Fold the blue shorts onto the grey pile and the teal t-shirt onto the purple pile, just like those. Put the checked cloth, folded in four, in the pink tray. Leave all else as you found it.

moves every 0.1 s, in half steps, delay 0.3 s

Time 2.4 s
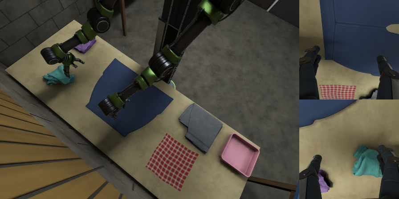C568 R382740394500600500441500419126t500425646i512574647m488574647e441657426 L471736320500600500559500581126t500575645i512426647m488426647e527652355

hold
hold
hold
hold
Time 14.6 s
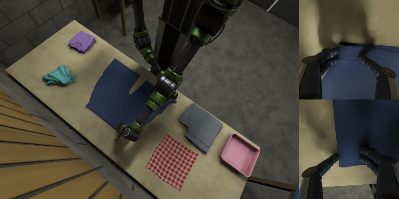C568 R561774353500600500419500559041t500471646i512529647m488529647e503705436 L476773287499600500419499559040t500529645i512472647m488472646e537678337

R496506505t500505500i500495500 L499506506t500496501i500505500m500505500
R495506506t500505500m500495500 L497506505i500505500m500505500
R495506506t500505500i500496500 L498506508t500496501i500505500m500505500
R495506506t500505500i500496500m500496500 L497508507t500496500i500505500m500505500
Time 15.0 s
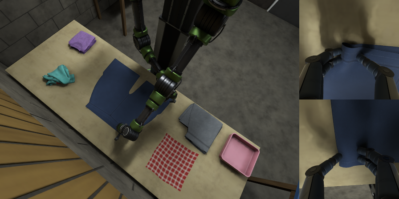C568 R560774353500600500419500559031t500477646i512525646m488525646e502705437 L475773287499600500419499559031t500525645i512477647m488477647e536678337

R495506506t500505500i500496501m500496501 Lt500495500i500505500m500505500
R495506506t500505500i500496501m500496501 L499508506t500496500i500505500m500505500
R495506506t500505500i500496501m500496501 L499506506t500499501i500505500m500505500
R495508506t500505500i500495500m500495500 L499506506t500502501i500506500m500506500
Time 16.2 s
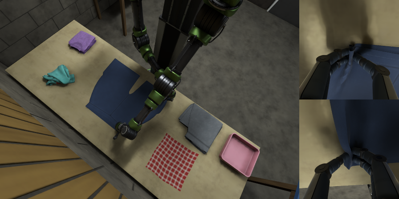C568 R558773355501600500419500559004t500492646i512513647m488514647e500706439 L473774289499600500419499559007t500517644i512494647m488492647e535678338

Rt500520489i500484494m500485494 Lt500497500i500504498m500505498
Rt500526484i500479490m500479490 Lt500487496i500511494m500511495
Ri500480491 Lt500479491i500517490m500517490
Rm500480491 Lt500478490i500518490m500518490
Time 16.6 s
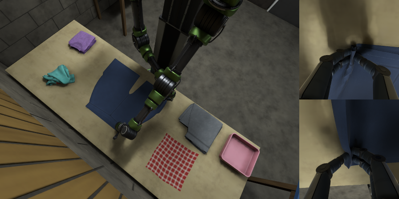C568 R557773355501600500419500559001t500494646i512512647m488513647e500706439 L473774289499600500419499559004t500518644i512498647m488496647e535678338

Lm500518490
hold
R500506504 L503504504
R494498508 L499494506
R490486513 L496480509
R480470519 L490460513
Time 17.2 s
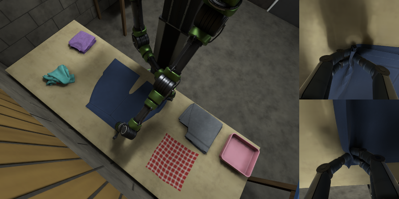C568 R557773355501600500419500559000t500496645i512511646m488512646e500706439 L473774289499600500419499559001t500516643i512498647m488497646e535678338

R473454525t500522487 L484442515
R464448529 L480438519
R458448533 L477444520
R455452534 L477450520
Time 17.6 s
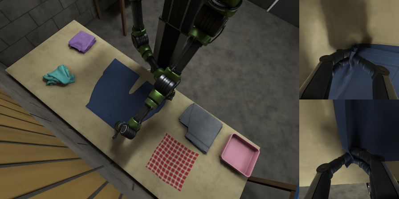C568 R555770357501600500419501559000t500496644i512511646m488510646e498707443 L472770290500600500419500559000t500515643i512498647m488498646e538683343

R458454533 L475452519
R458454533501500503500 L475456519
R458452533503500504500 L475460519
R458452533 L475466519
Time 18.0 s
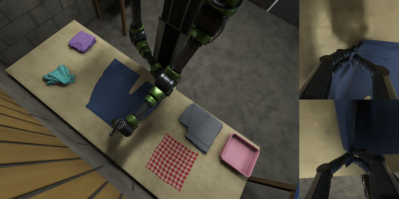C568 R548761362501600500419501559000t500496644i512511646m488510646e493708451 L468760293500600500419500559000t500515643i512498647m488498646e538686347

R458452533503498504500 L475468521
R458454533505498504500 L475470519
R458452533504500506500 L477470520
R459452531 L477472520
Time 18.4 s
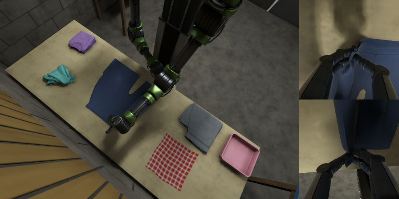C568 R540753368500600501419500559000t500496644i512511646m488510646e490708456 L463753296500600500419500559000t500515643i512498647m488498646e536686348

R459452531504500506500 L477472520
R460454534506500507500 L477474520499500502500
R458454533507500508500 L475476519496500503500
R460452532506500510500 L475478519496500503500
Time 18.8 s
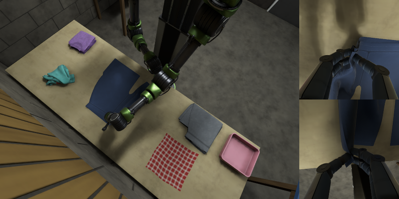C568 R532744373497600502419497559000t500496644i512511646m488510646e488708461 L459749300500600500419500559000t500515643i512498647m488498646e535686350

R459452531506500510500 L477480520496500503500
R459452531506500510500 L478478518496500503500
R460454532506500510500 L478480518496500503500
R468462527507500508500 L481482517496500503500
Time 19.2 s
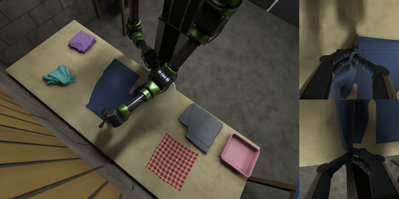C568 R525736379493600505420491559000t500496644i512511646m488510646e488708463 L454745303499600498419500559000t500515643i512498647m488498646e533686352

R475470521506500507500 L485486513
R485482513
L497494505
hold
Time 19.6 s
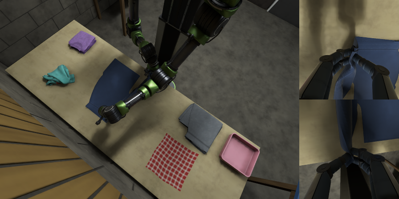C568 R518729384488599509420485558000t500496644i512511646m488510646e488708463 L450741306497600496419500559000t500515643i512498647m488498646e532686353

L501498503
hold
hold
hold
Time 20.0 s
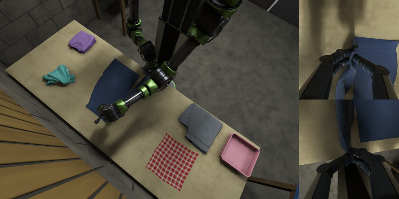C568 R516727385487599510420483558000t500496644i512511646m488510646e488708463 L450741306497600496419500559000t500515643i512498647m488498646e532686354

hold
hold
hold
hold
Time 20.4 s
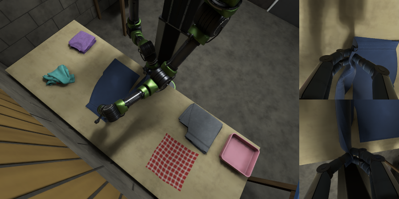C568 R516727385487599510420483558000t500496644i512511646m488510646e488708463 L450741306497600496419500559000t500515643i512498647m488498646e532686354

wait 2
R494492508501500503500 L496496505499500502500
R483484516502502505500 L491494509496500503500
R468472527503504508500 L482490516
R458464533502504510500 L476488522496500503500
R451458539504504511500 L471486524496500505500
R451460539503504512500 L471488524494500504500
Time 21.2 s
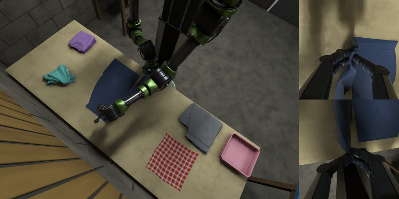C568 R514725387484598511421481559000t500496644i512511646m488510646e488708464 L448740307496600495419500559000t500515643i512498647m488498646e532687354

R452468537504508515500 L474490523496500505500
R457480535505514518500 L477492520496500505500
R460494532504518520500 L477496520497500505500
R463502531502520523500 L478502518497500507500
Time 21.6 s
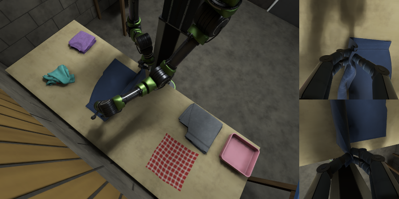C568 R505718394478597513425475561000t500496644i512511646m488510646e487708467 L443738311494600492419500559000t500515643i512498647m488498646e530687357

R463508531503522526500 L478504518497500507500
R463508531503524526500 L480504519497500507500
R464510529503524526500 L480502519497500507500
R464512529502520523500 L481504517
